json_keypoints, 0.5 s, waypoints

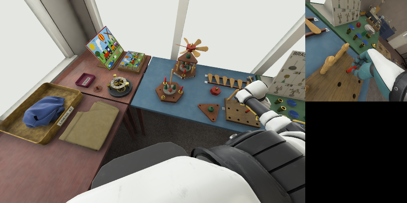R 211 -759 82, -2 -5 -100, -42 -91 5, 4, tips 15 37 124, 24 57 125, 6 55 125, -10 40 60, -21 40 54. Base. Camera 57 -30 732, 52 -18 -83, -32 -95 0
{"arm": {"points": [213.5, -753.0, 201.8, 216.1, -748.3, 81.3, 206.1, -769.9, 82.7], "thumb": [15.2, 36.9, 124.0], "index": [23.6, 56.5, 125.5], "middle": [5.7, 54.9, 125.4], "ring": [-9.5, 40.1, 60.3], "little": [-20.6, 39.7, 54.4]}, "base": [0.0, 0.0, 0.000]}

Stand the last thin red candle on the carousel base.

{"arm": {"points": [214.2, -751.9, 210.4, 215.9, -748.7, 90.0, 207.6, -766.9, 91.1], "thumb": [16.8, 52.0, 118.6], "index": [22.1, 49.4, 123.0], "middle": [5.4, 48.3, 121.3], "ring": [-10.4, 41.8, 55.9], "little": [-21.1, 40.7, 51.7]}, "base": [0.2, 0.1, 0.000]}
